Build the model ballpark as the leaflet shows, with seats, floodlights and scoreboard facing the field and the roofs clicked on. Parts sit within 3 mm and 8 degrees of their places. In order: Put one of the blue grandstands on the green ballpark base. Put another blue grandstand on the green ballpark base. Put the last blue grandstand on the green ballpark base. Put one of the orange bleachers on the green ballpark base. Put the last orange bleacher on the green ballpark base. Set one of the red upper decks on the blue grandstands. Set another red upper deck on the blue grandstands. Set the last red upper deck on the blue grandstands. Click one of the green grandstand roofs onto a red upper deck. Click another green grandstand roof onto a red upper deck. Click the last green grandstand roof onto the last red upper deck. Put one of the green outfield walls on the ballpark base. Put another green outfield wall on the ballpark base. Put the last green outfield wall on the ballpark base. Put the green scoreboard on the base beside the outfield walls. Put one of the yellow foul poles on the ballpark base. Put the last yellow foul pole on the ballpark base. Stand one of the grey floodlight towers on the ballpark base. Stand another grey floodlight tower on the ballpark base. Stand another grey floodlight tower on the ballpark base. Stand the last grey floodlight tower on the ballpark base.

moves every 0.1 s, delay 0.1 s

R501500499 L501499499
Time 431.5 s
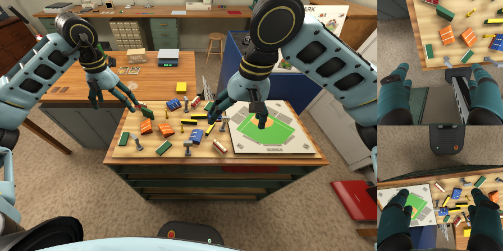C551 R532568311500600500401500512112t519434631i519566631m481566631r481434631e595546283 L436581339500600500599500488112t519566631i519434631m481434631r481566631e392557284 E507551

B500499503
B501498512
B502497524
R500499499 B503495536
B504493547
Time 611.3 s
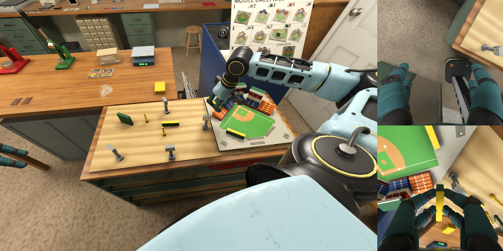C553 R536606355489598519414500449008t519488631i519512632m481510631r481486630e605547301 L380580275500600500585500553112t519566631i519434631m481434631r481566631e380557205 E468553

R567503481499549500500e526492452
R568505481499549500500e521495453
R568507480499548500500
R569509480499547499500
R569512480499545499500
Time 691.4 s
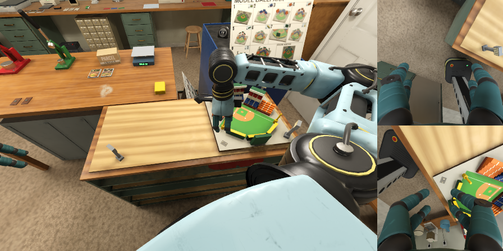C553 R529597324521598497522499598038t519473631i519527631m481527631r481473631e593550314 L380580275500600500585500553112t519566631i519434631m481434631r481566631e379556205 E468553

R436501490499444501500e439505533
R435501490499444501500e439495527 Le500501501
R436501491500443501500e442486522
R436501491500443501500e443487517
R436501491500444501500
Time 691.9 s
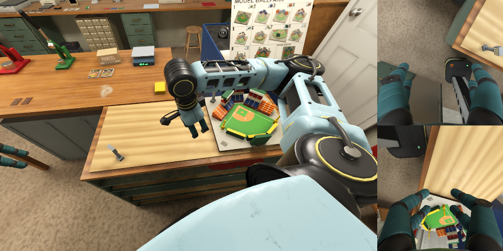C553 R503598321517598512444500583038t519473631i519527631m481527631r481473631e568551328 L380580274500600500585500553112t519566631i519434631m481434631r481566631e380556205 E468553

R435502491500444501500
R434503492500445501500
R433503492500445501500
R432503492500446501500
R431504492500447501500e452498494
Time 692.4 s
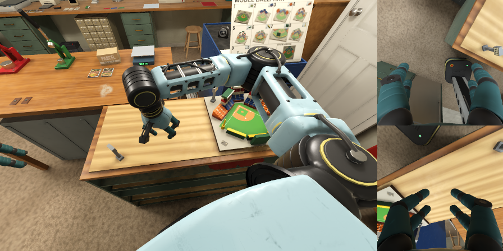C553 R475599318504598520402501518038t519473631i519527631m481527631r481473631e545549331 L380580274500600500585500553112t519566631i519434631m481434631r481566631e380556205 E468553

R429505492500449502500
R427507492500451502500
R427509492500453502500
R429511493501458502500
R434514493501463502500
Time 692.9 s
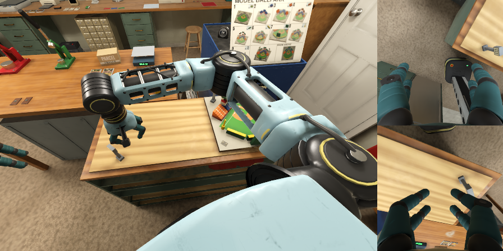C553 R445602315491598517414501449038t519473631i519527631m481527631r481473631e524549327 L380580274500600500585500553112t519566631i519434631m481434631r481566631e380556205 E468553

R447517494501471502500
R461519496501479502500
R478514498501487502500
R490508500
hold
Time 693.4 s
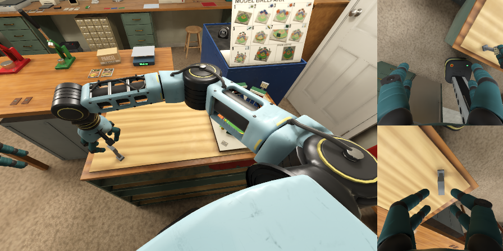C553 R424608313485598512441501419038t519473631i519527631m481527631r481473631e509553319 L380580274500600500585500553112t519566631i519434631m481434631r481566631e380556205 E468553

hold
R501500500
hold
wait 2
R503500500
hold
